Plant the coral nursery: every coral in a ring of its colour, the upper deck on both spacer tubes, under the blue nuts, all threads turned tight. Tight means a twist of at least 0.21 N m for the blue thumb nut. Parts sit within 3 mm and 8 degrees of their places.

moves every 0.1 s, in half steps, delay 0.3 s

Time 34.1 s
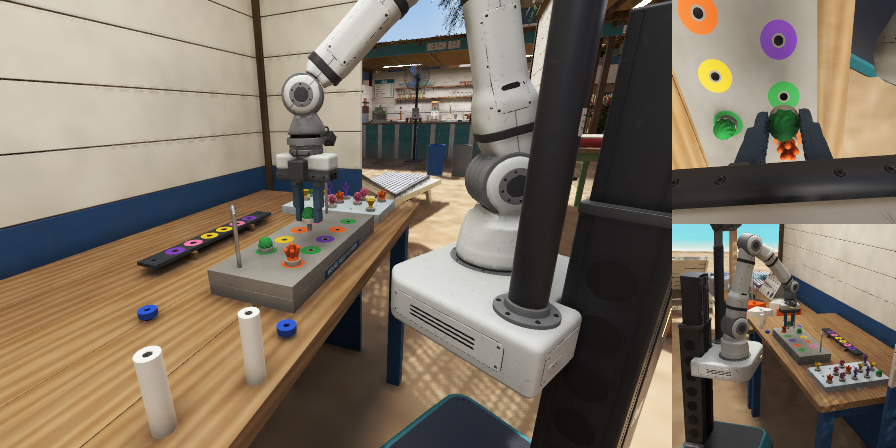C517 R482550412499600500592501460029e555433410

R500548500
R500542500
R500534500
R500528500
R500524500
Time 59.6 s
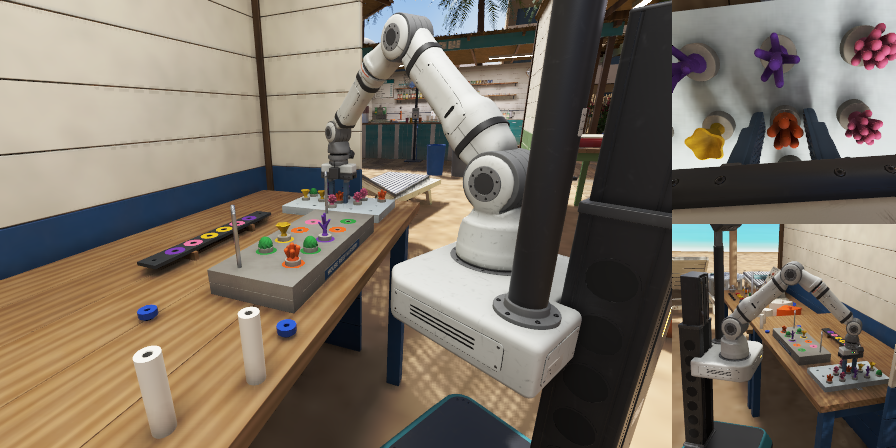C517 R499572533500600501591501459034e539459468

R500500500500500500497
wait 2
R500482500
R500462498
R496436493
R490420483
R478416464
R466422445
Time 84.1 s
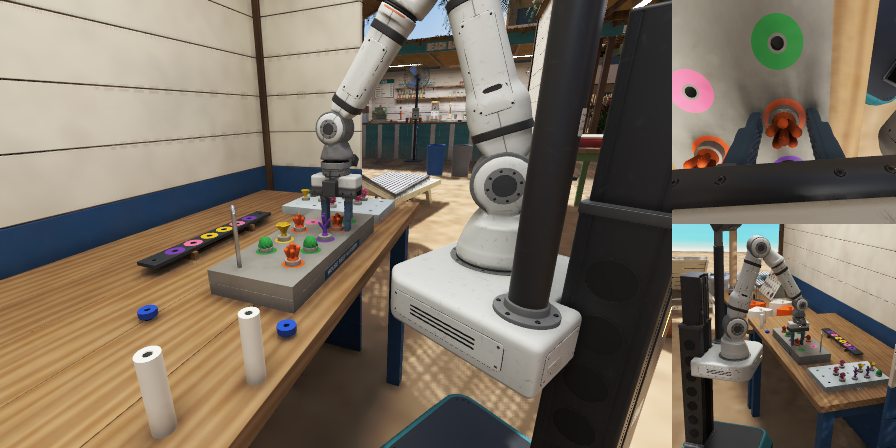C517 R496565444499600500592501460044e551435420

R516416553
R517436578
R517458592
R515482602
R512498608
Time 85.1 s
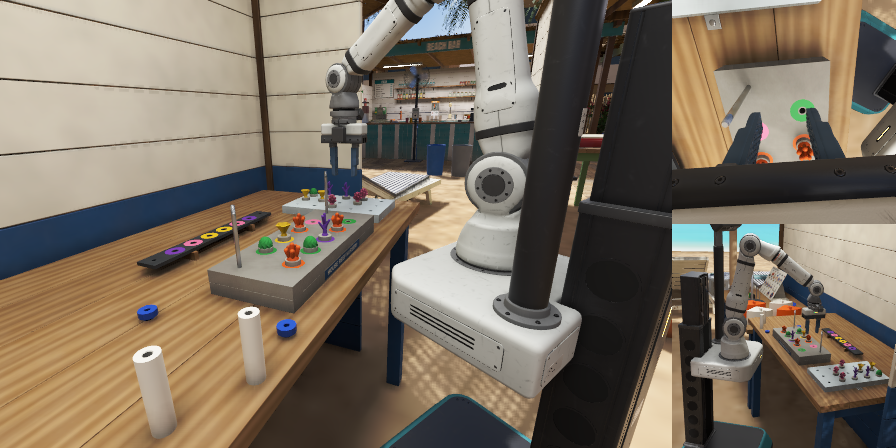C517 R502539476499600500592501460044e561433422

R475536599
R471538596
R469538587
R474532568
R479522546
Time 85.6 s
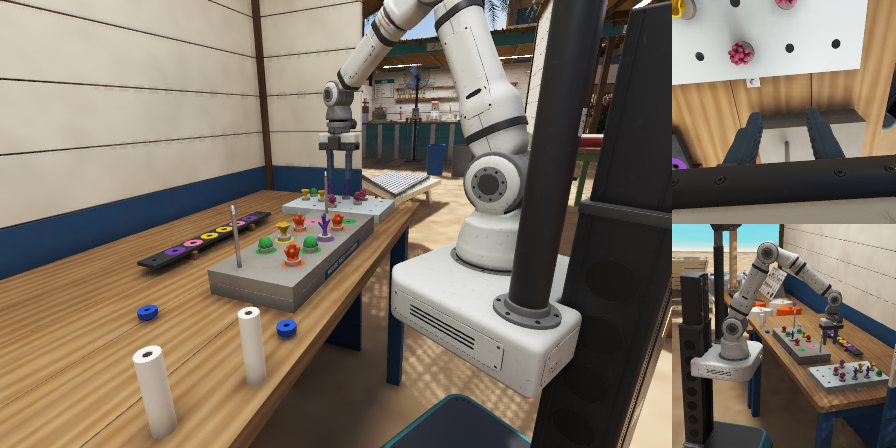C517 R498547506500600500592500460044e547442445

R488510524
hold
hold
hold
hold
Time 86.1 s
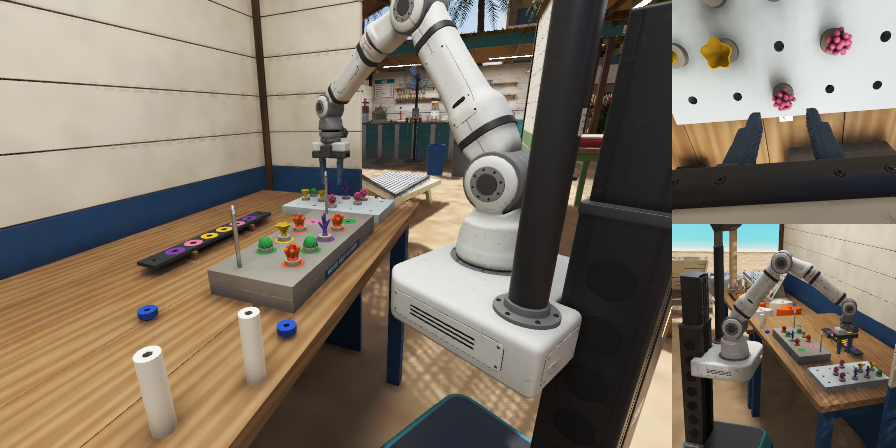C517 R493553519500600500592500460044e541448454

R500514498
R500530498
R500550498
R500562498
R500560498
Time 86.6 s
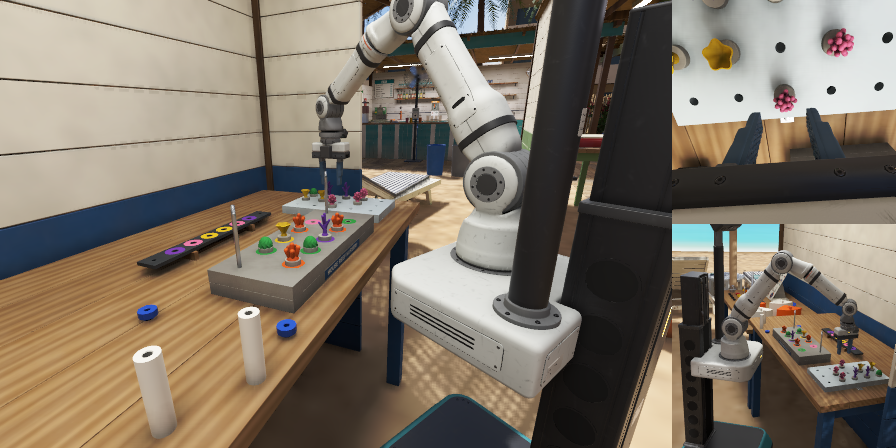C517 R493555519500600501592500460044e541449455

R500550500
R500538500
R500528500
R500514500
R500504500
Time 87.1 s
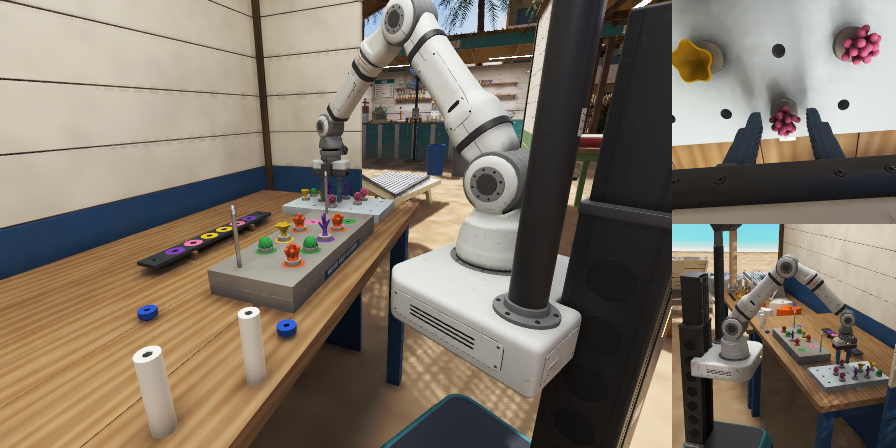C517 R493569519500600501592500460044e537454460

hold
R500500500500500500485
hold
hold
hold
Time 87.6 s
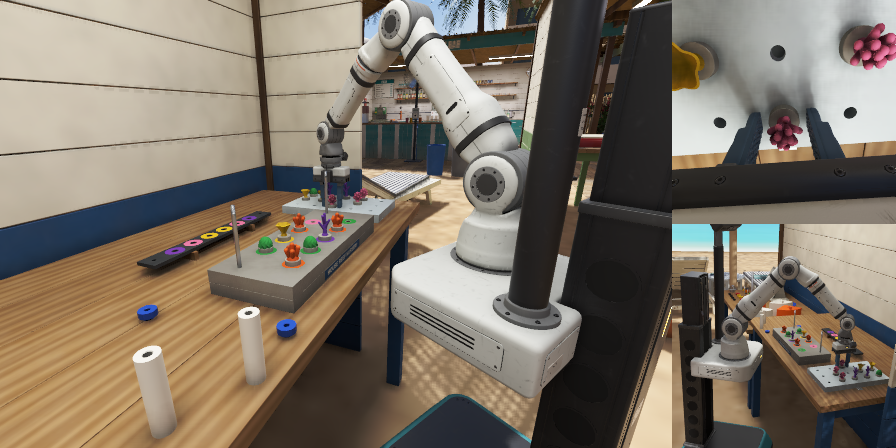C517 R493572519500600501592500460042e536455461

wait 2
R500482500500500500497
R499460498500500500497
R496436489500500500497
R493426476500500500497
R483428451
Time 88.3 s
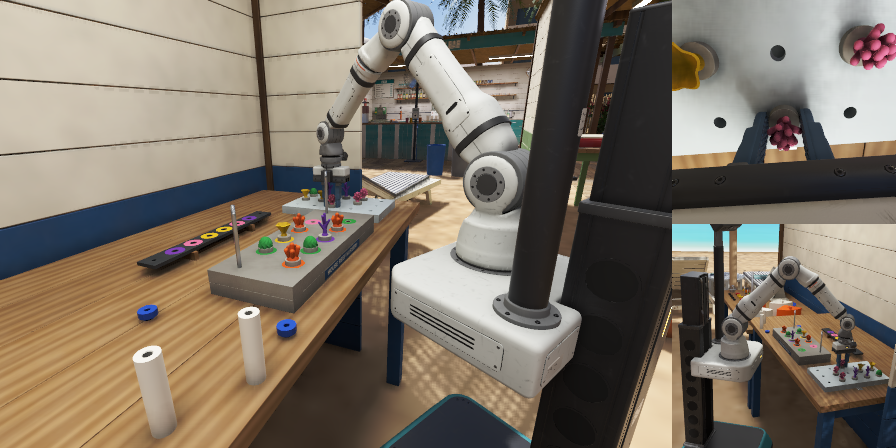C517 R493569519500600501592500460031e537453459

R470440425
R456458409
R448474406
R447488403
R452494400
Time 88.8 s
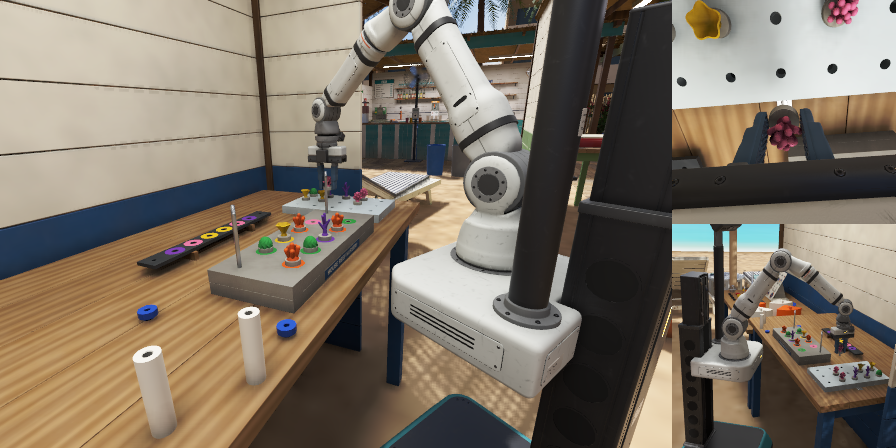C517 R488552507500600501592501460031e541445446

R465496397
R480498393
R502500394
R519500402
R528500424
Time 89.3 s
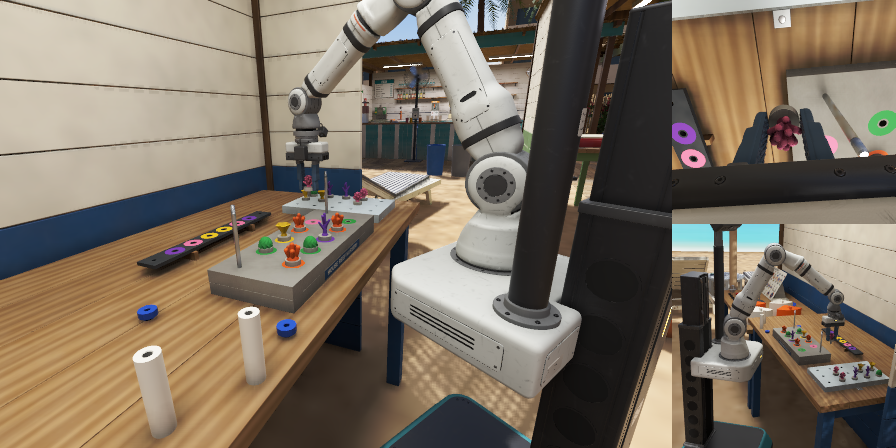C517 R476550481500600501592501460031e540441433

R526498451
R516500475
hold
hold
hold
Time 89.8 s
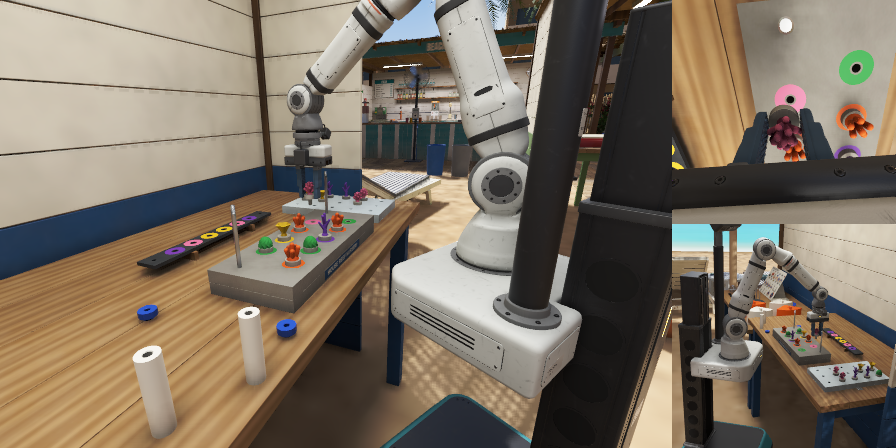C517 R480550461499600501592501460031e547436425

R501514502
R501532502
R500546502
R500548500
R500542500
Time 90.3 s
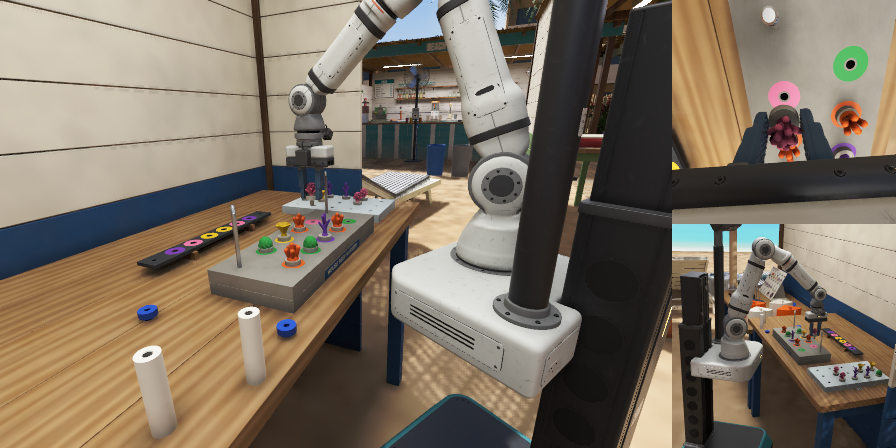C517 R480552461499600501592501460031e545437426

R500534500
R500528500
R500524500
R500516500
hold
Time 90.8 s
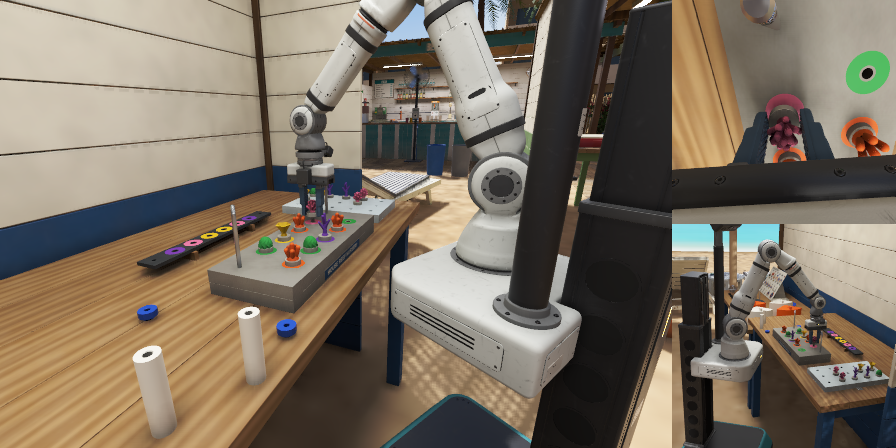C517 R480562461500600500592501460031e540439428

hold
R500500500500500500512
hold
hold
hold
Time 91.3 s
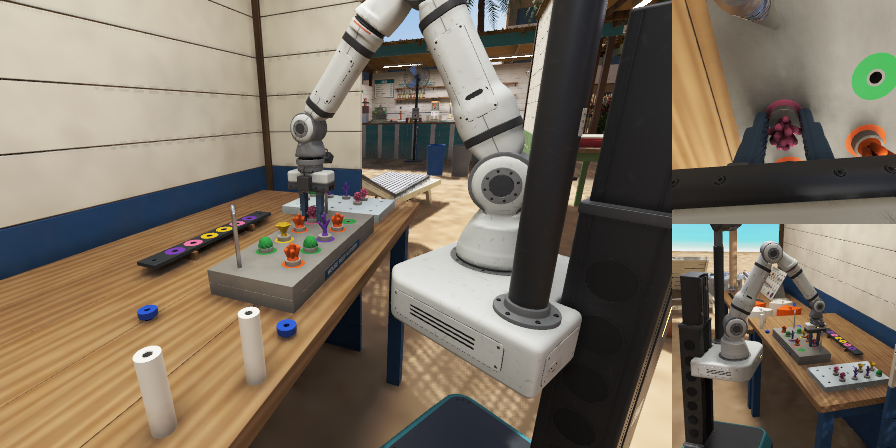C517 R480566461499600500592501460031e538440429

hold
hold
R500480500
R500458500
R501430502
R498412508
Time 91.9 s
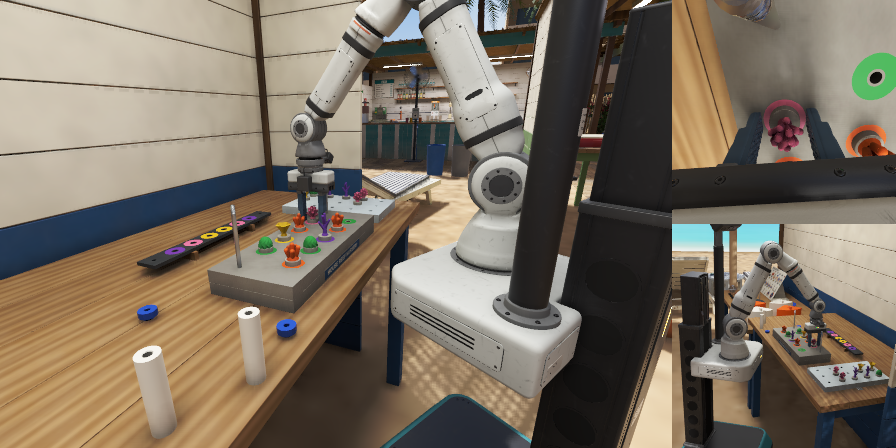C517 R480564461500600500592501460043e539440429

R491406529
R484414552
R478436575
R479456592
R480478602
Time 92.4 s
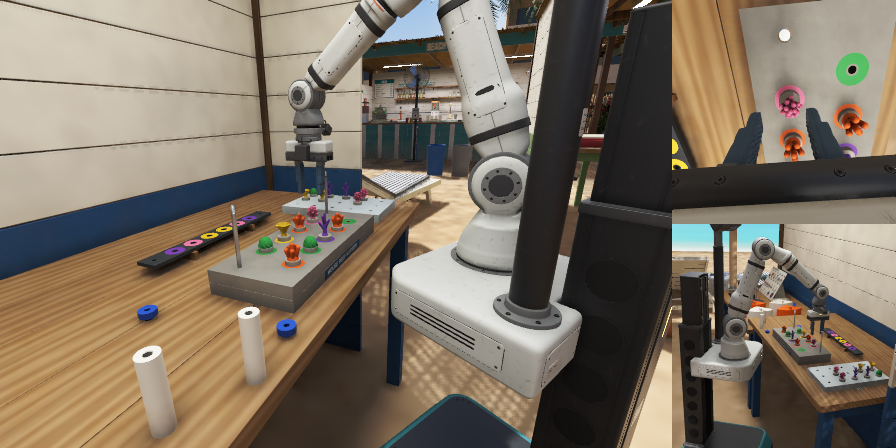C517 R479543467499600501592501460043e547436426

R485492607
R489504608
R493510609
R495516608
R499520609
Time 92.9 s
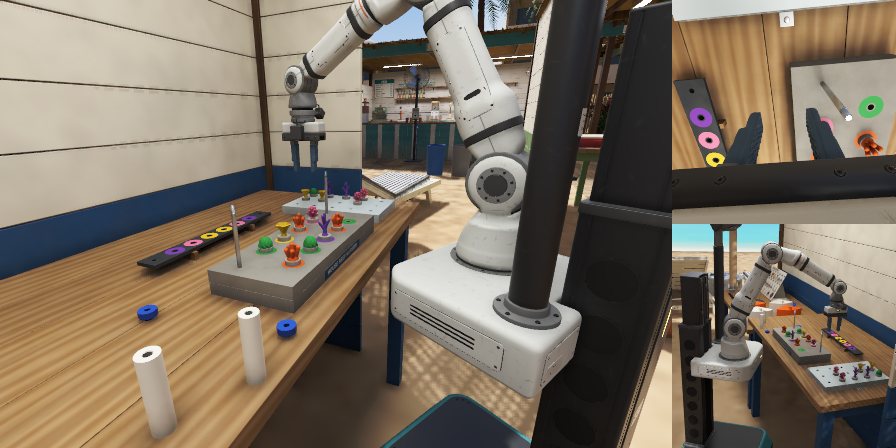C517 R475537490500600500592500460043e542440435

R502524607
R502526605
R502526605
R504526606
R504528606
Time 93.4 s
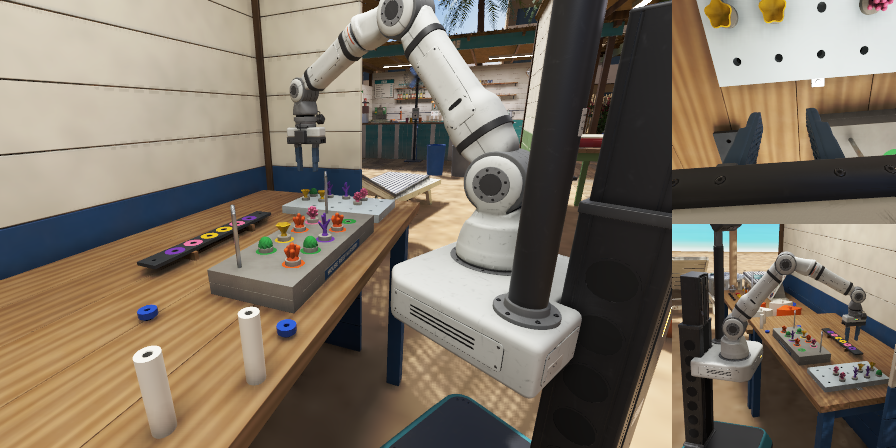C517 R474543521500600500592500460043e533453456

R502528605
R500526603
R500524597
R499520576
R498514553
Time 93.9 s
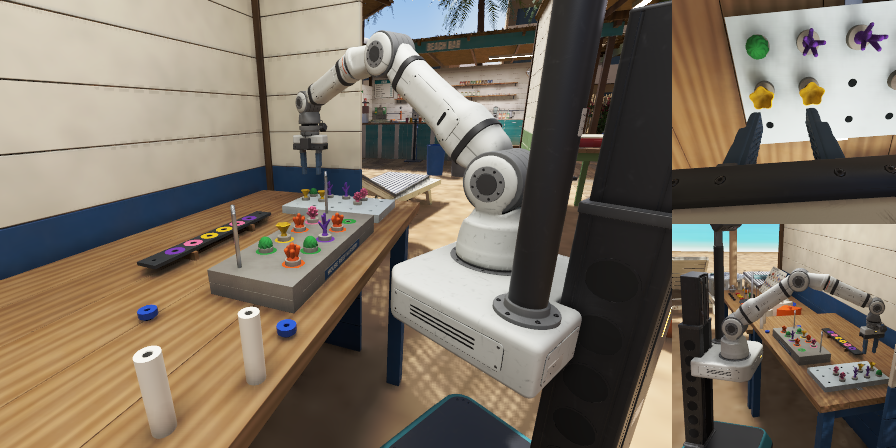C517 R475549546500600500592500460043e529467471

R498506526
hold
hold
hold
hold
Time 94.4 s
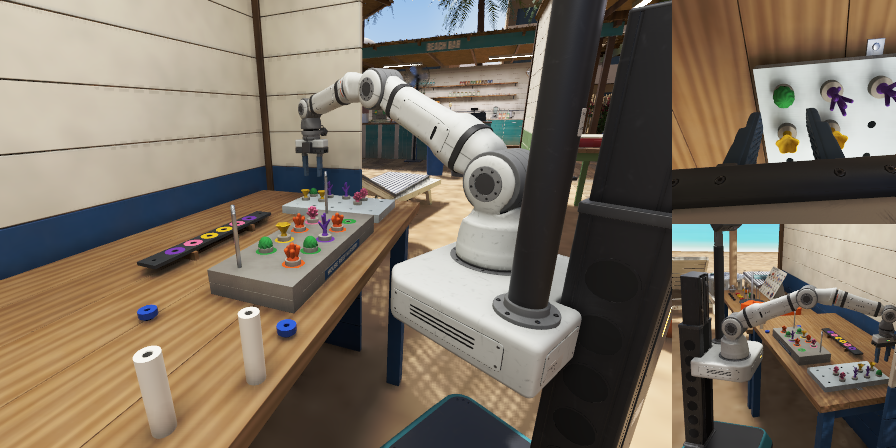C517 R475553561500600500592500460043e526485483

hold
R500520500
R500544500
R500568500
R498574500
R500564500
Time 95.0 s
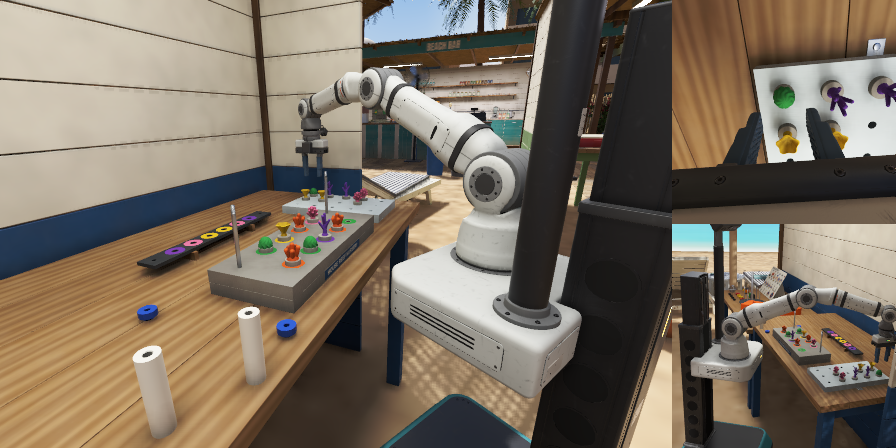C517 R475556561500600501592500460043e526486483

R500544500
R500520498
R500506498
R500500500
R500500500500500500484
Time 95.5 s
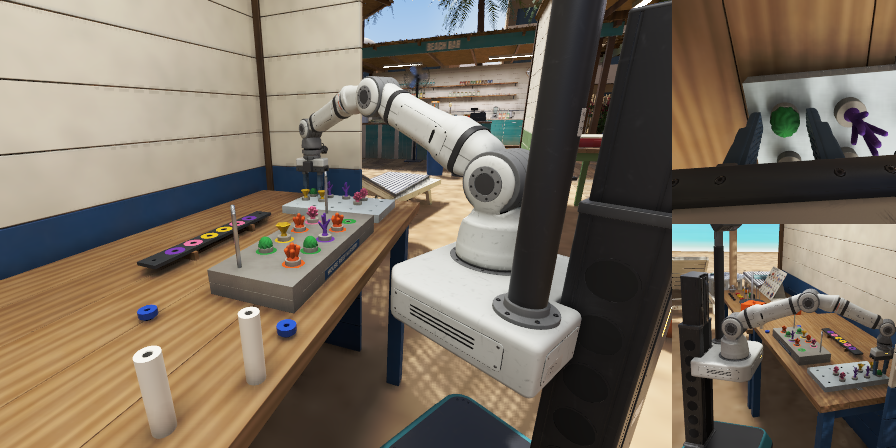C517 R475571561500600501592500460043e525490485

R500500500
hold
hold
hold
hold
hold
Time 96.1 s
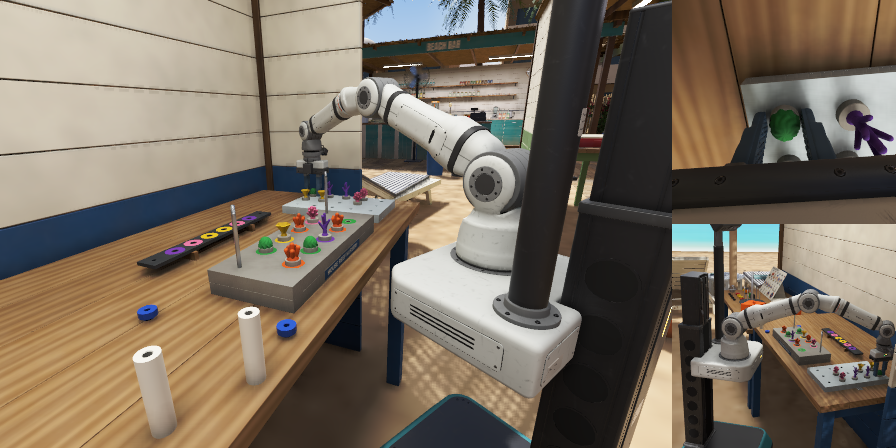C517 R475571561500600501592500460030e525490485

hold
R500482500
R500462498
R502438492
R507424481
R514420458
R522428433
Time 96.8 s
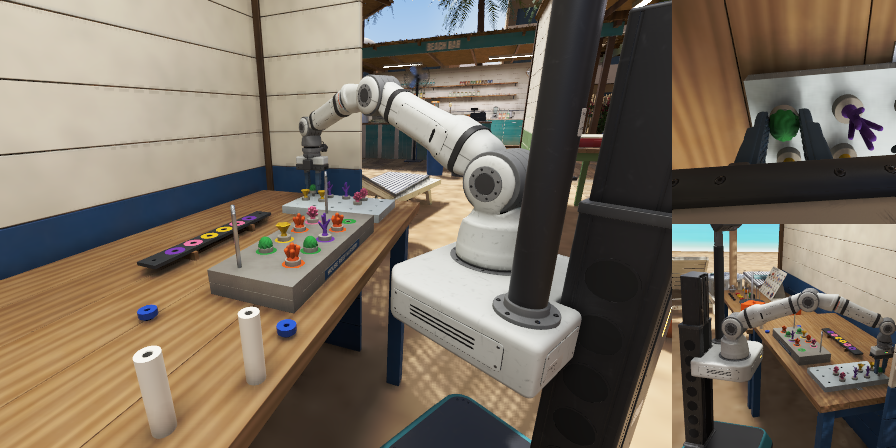C517 R475564560500600501592500460029e525487484

R528446414
R535464405
R540480400
R540488399
R540494399
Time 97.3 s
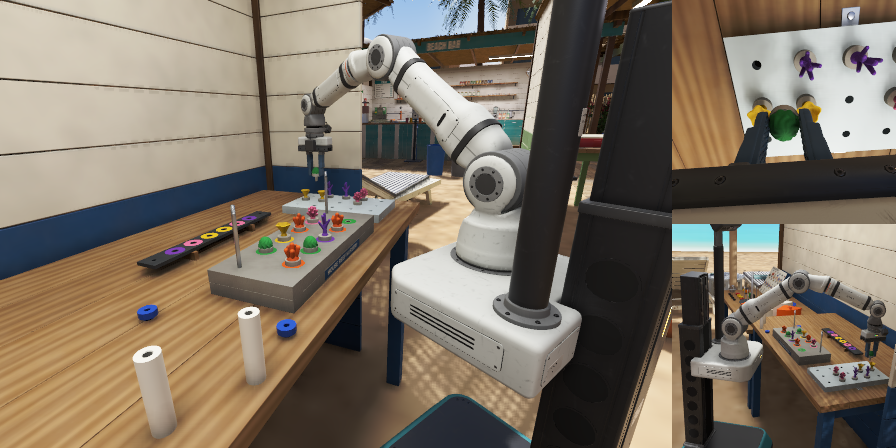C517 R481549543500600501592501460029e532463469

R540500399
R540502399
R538504398
R536504400
R536504400
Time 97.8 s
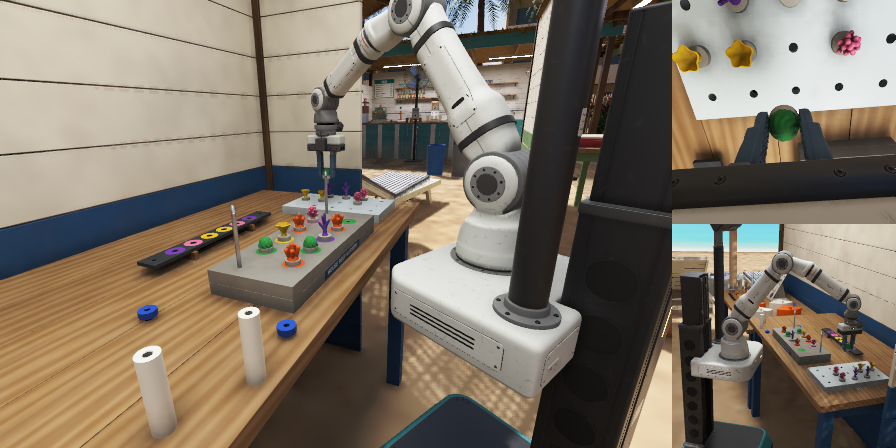C517 R491548516500600501592501460029e542446451

R532502397
R531502394
R527504395
R520504396500500500500
R516502397
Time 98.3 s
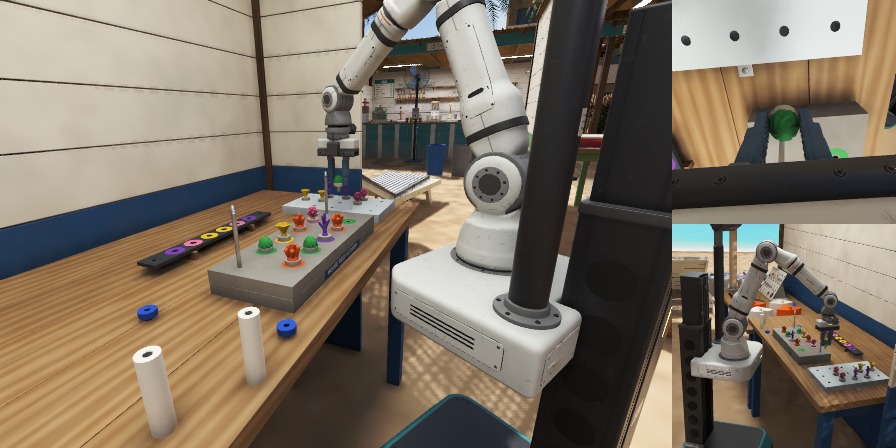C517 R500549489500600501592501460029e552437433

R513502400
R508502422
R502502447
R500500473
hold
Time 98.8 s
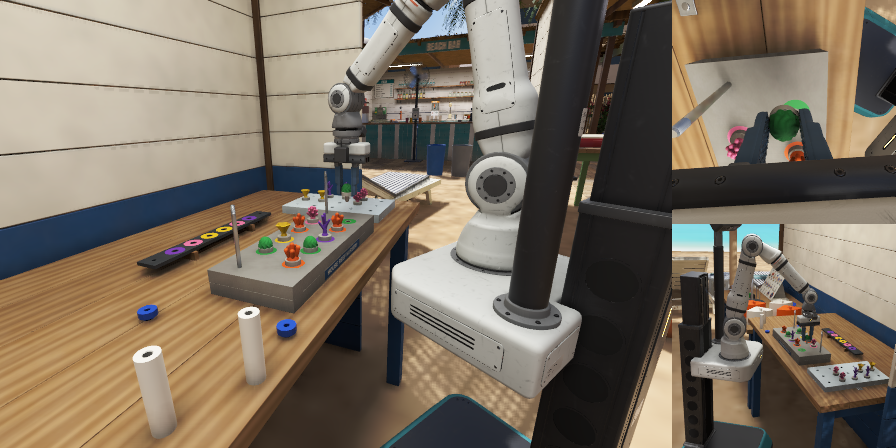C517 R503550464499600502592501460029e562432420

hold
hold
R500500500
R500502500
R500516500
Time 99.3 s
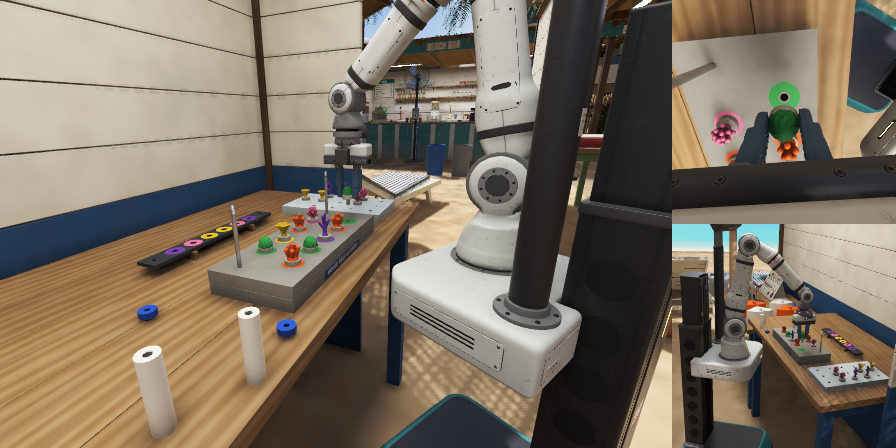C517 R503550460499600501592501460029e563432418

R498532500
R499546498
R500550498
R500544500
R500534500
R500528500
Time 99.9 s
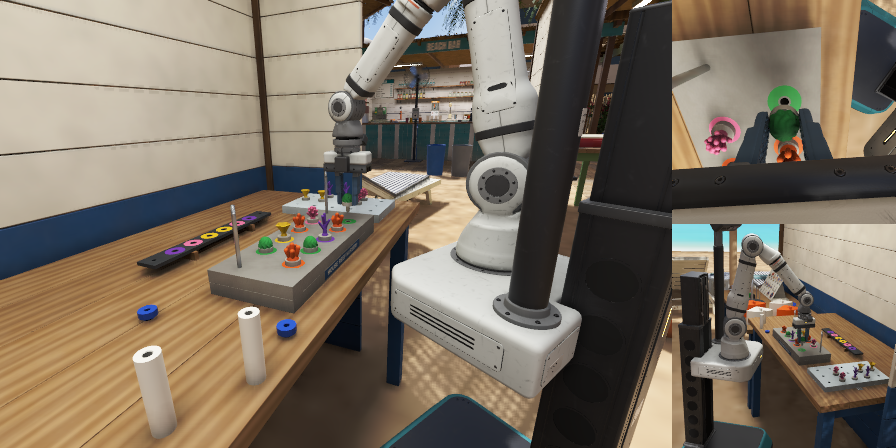C517 R503557460500600501592501460029e557433422

R500524500
R500516500
hold
R500502500500500500497
hold
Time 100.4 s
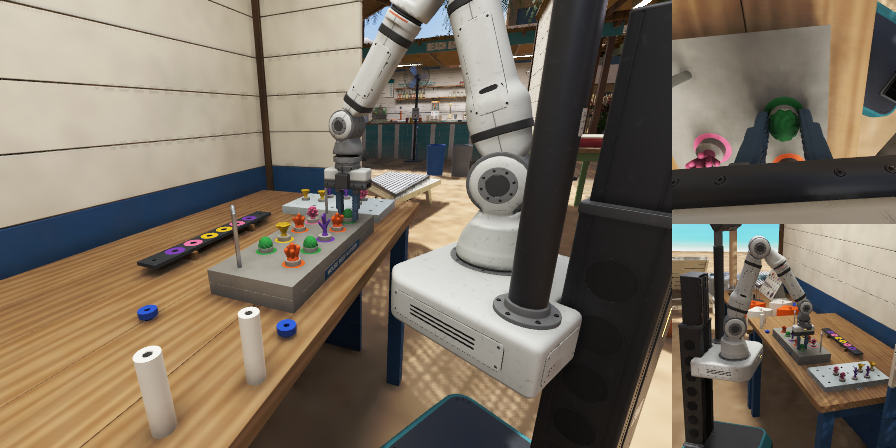C517 R503566460500600501592501460030e552435426

hold
hold
hold
hold
R500502500500500500514
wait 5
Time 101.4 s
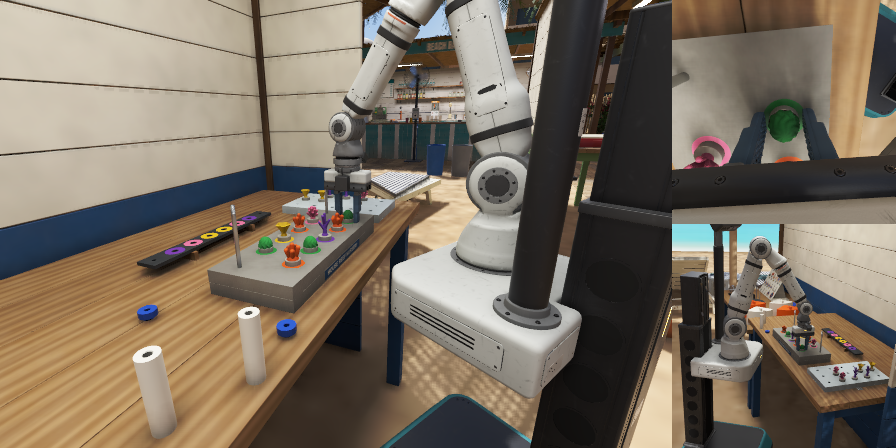C517 R503566460499600501592501460043e552435426

R500480500
R499456498
R497426485
R493412468500500500507
R485416441
R478432419
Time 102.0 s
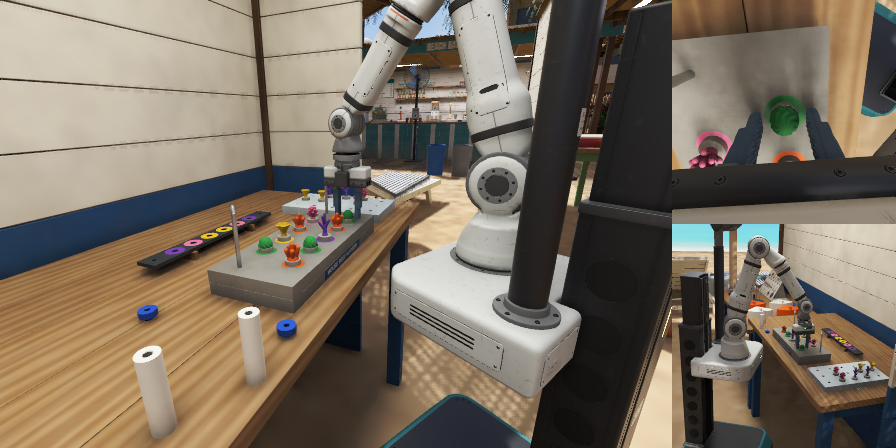C517 R503562460499600501592501460043e555434424

R472452401
R472468393
R472480391
R471488388
R471494388
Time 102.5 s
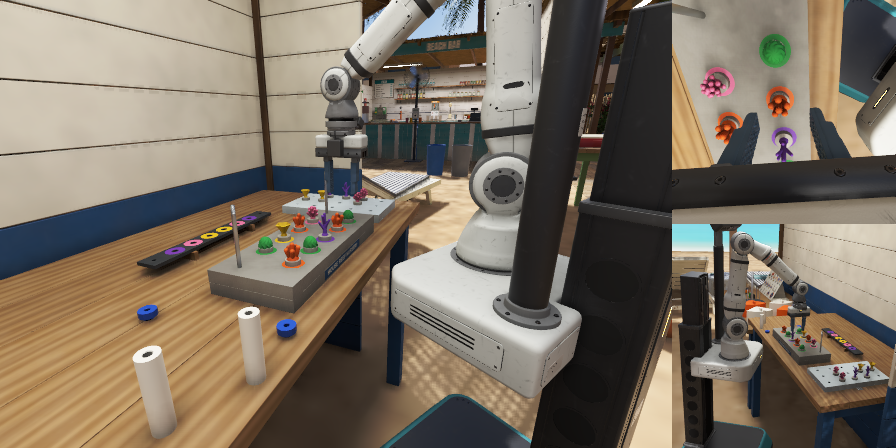C517 R499543443499600502592501460050e569431412

R469498386
R469502386
R469506386
R471508388
R471510388
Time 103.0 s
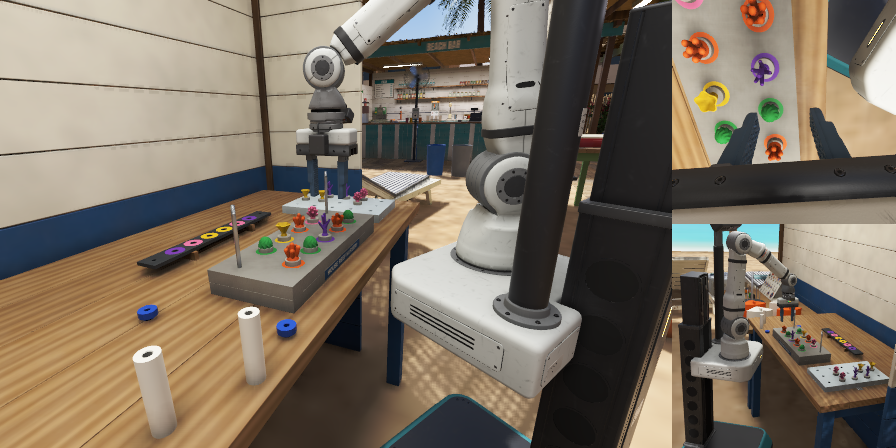C517 R491539415499600502592501460050e570431410

R469512388
R469514386
R469514386
R469516388
R469518388
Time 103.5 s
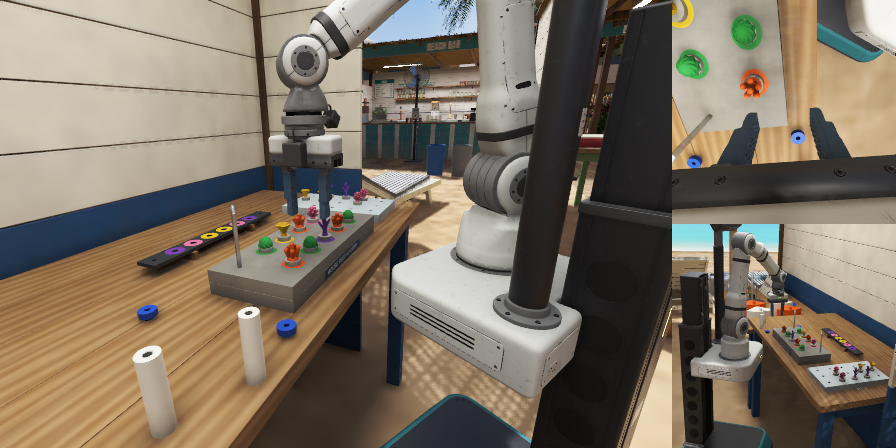C517 R482541382499600501592501460050e556433403

R469520388
R471520388
R471520395
R476516416
R483512443
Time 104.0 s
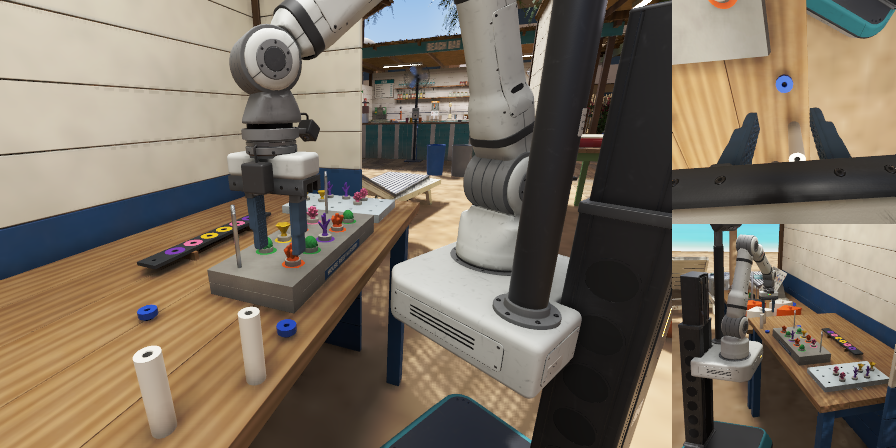C517 R474545353499600501592501460050e543438390

R491506469
R496504489
hold
hold
R498516501
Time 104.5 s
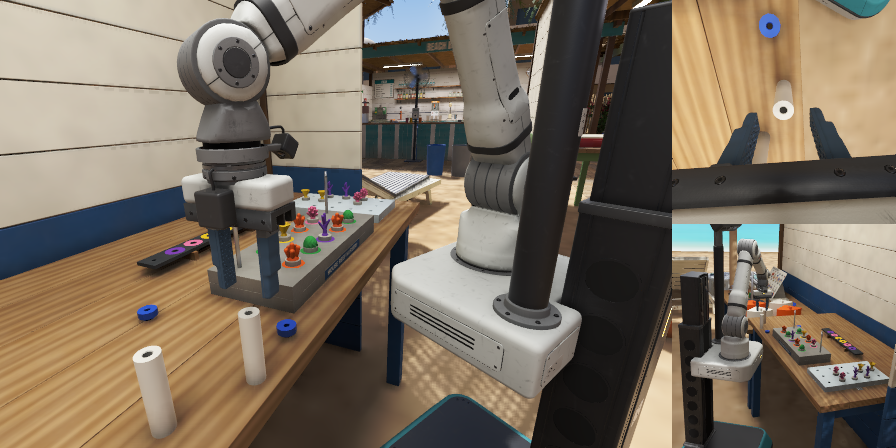C517 R469548337499600501592501460050e537443382

R498534501
R498550501
R498554500
R500548500
R500534500
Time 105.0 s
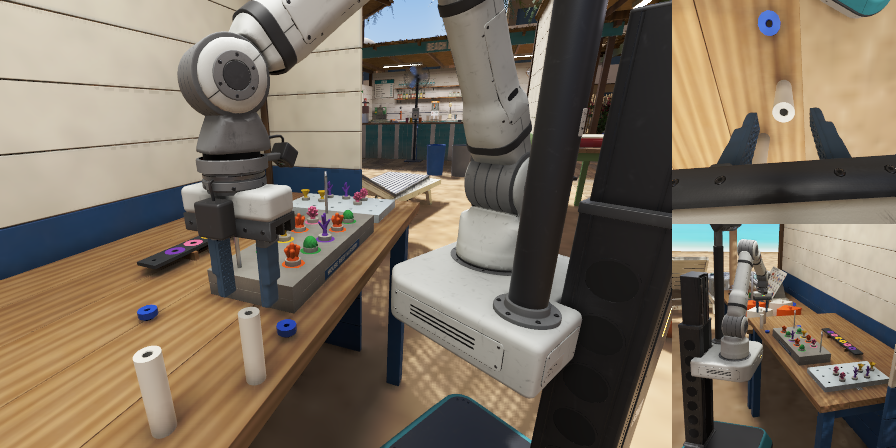C517 R469552337499600500592501460050e534444381

R502516500
R500504500
hold
R500500500500500500468
R500500500
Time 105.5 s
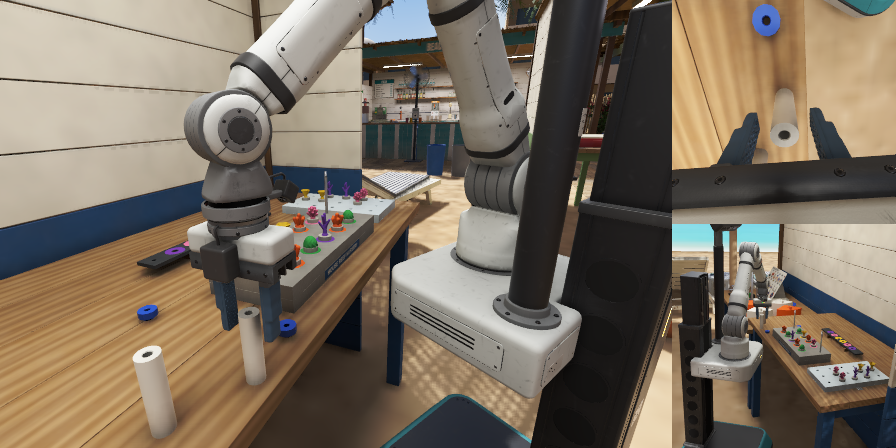C517 R469562337499600500592501460050e531447379

hold
hold
hold
hold
hold
hold
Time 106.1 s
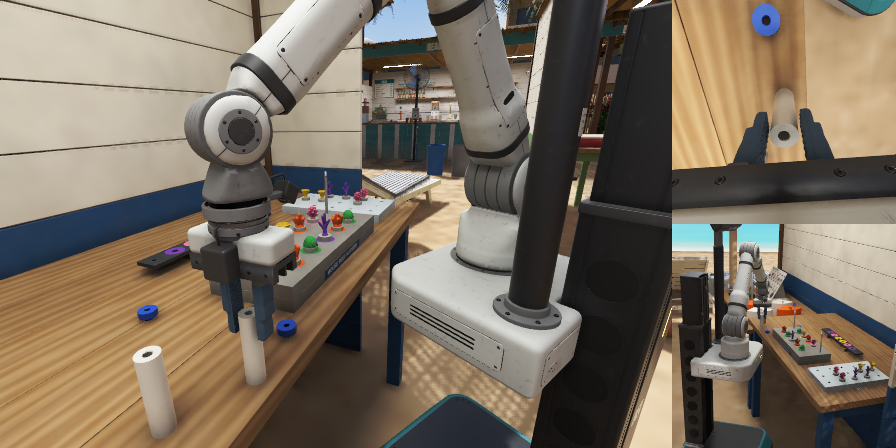C517 R469562337499600500592501460025e531447379

R500500500500500500492
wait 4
R500482500
R499460504
R495432513
R492416527
R486412544
R480414557
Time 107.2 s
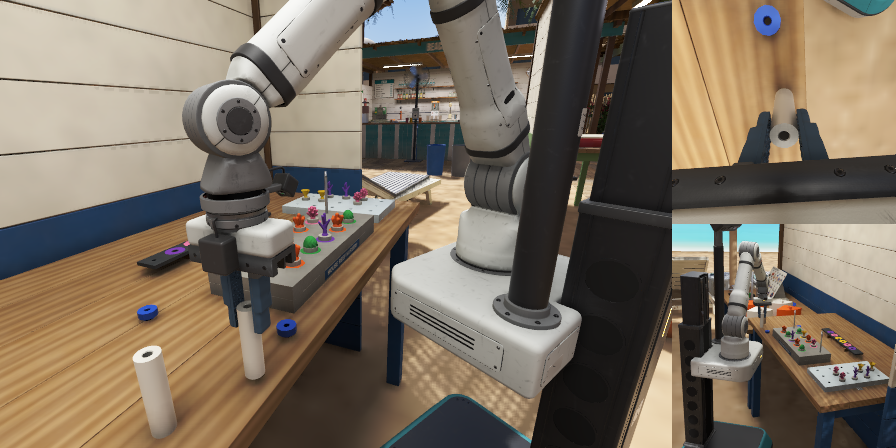C517 R469558338499600500592501460025e533446380

R476422568
R474430576
R472440584
R469446587500500500500
R469450589
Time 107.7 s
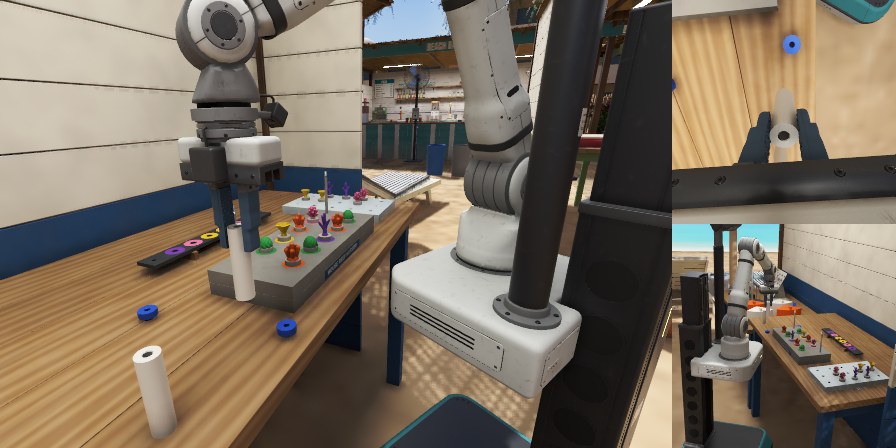C517 R464534352499600500592501460025e541439392

R468454591
R468458591
R466462591
R471470581
R478476567
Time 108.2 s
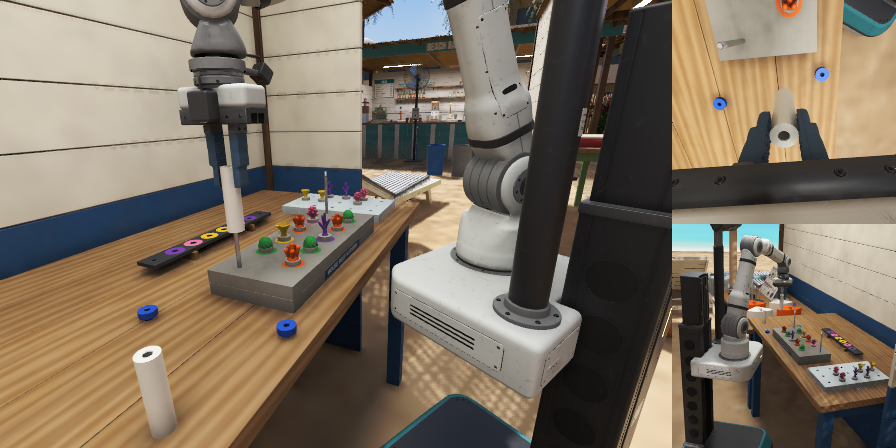C517 R457522373499600500592501460025e543437399

R486484544
R492492527
R495496511
hold
hold
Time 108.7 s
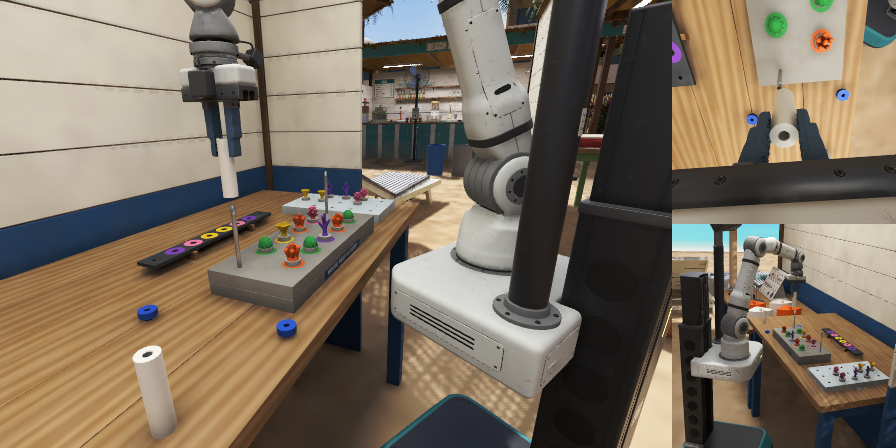C517 R451515392499600500592501460025e541437405

hold
R500514500
R500528500
R500532500
R500528500
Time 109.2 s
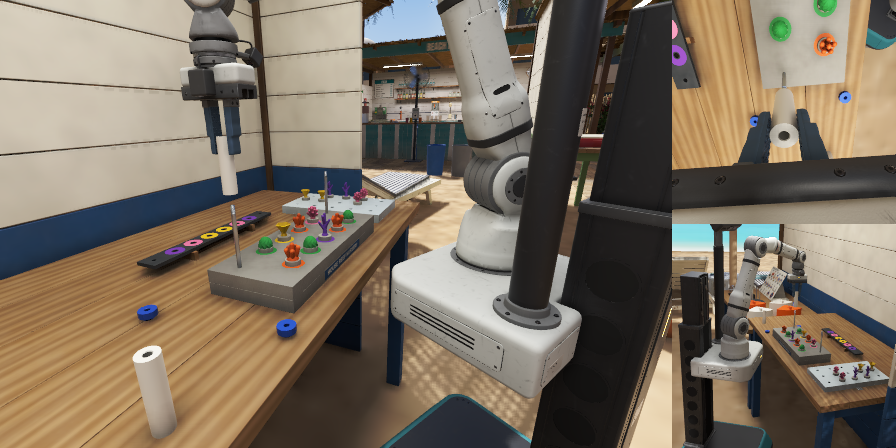C517 R450514393499600500592501460025e541437405

R502532500
R500540500
R500552500
R500562500
R500568500
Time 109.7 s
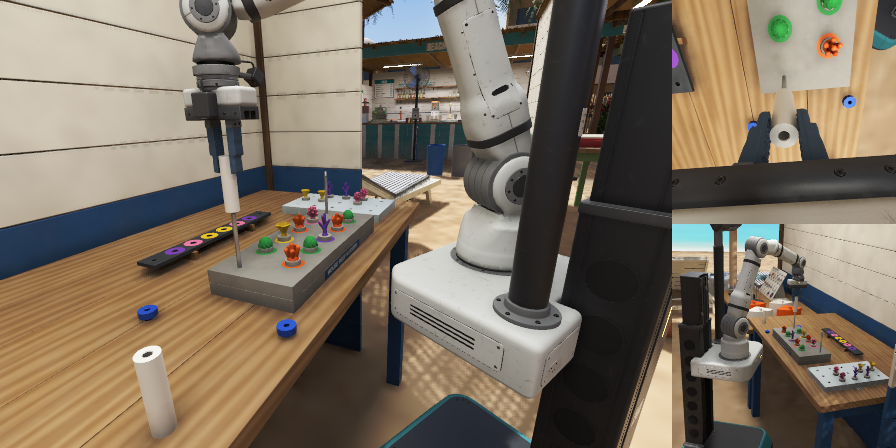C517 R450524393499600500592501460025e539438404

R500568500
R500566500
R502564500
R500550500
R500534500
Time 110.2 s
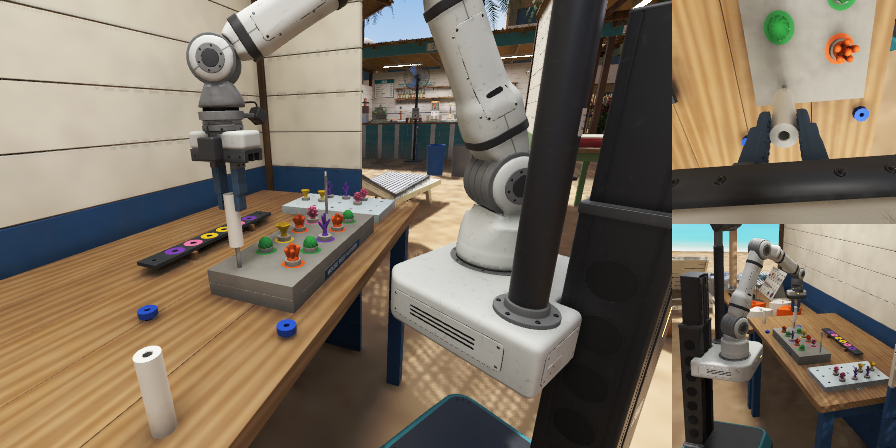C517 R450542393499600500592501460025e533441403

hold
R502504500
hold
hold
R500504500500500498517
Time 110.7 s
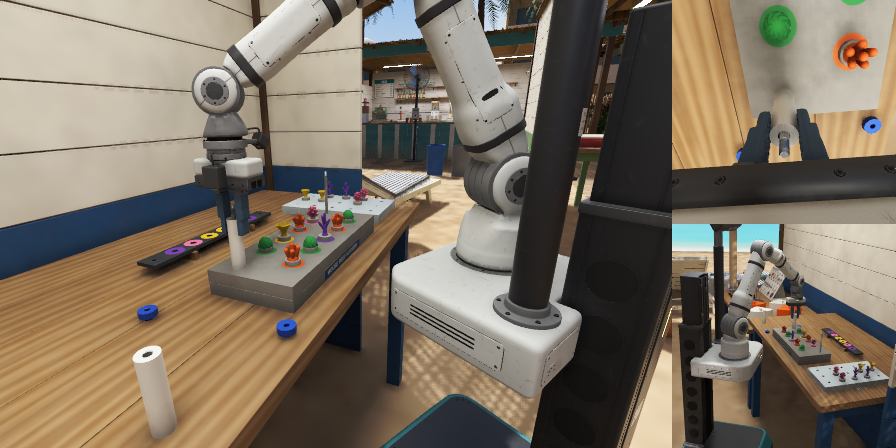C517 R450549393499600500592501460025e530442403

hold
hold
hold
hold
hold
hold
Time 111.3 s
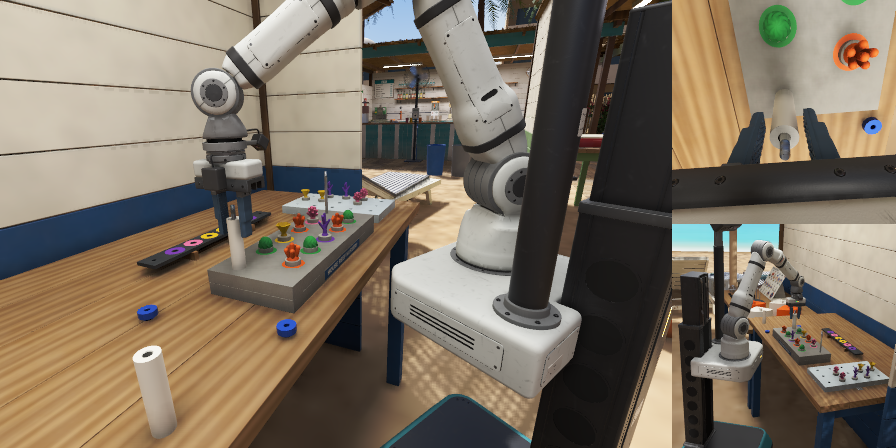C517 R450550393500600500592501460042e529443403

hold
R500480498
R501458496
R501432486
R499420469500500500509
R500428440
R499448416
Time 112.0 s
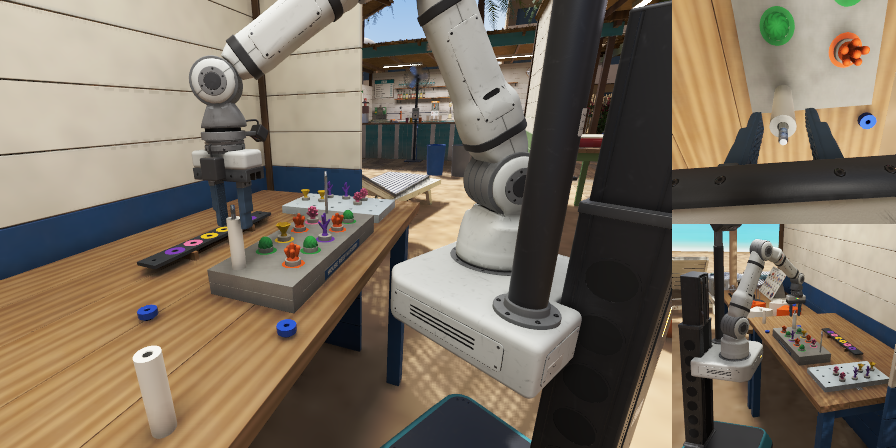C517 R451544393500600500592501460042e531442403

R499476399
R498498393
R499514391
R498522393
R498530395
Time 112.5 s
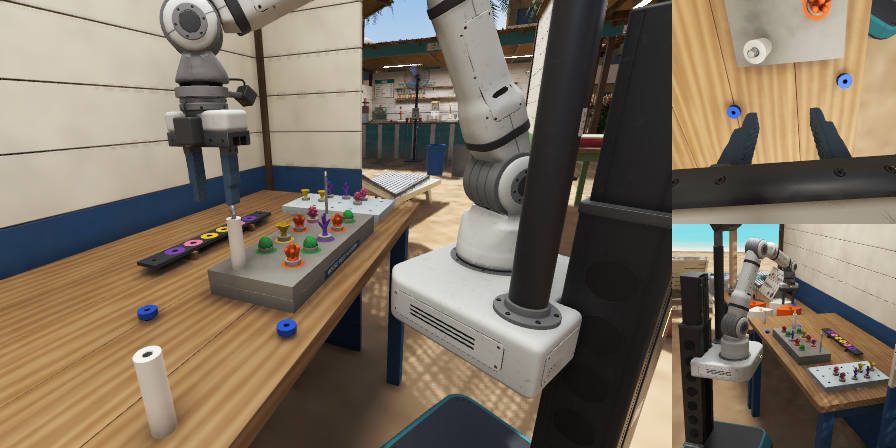C517 R450531370499600501592501460051e534441396

R500534395
R500538395
R500540397
R499542401
R499538407
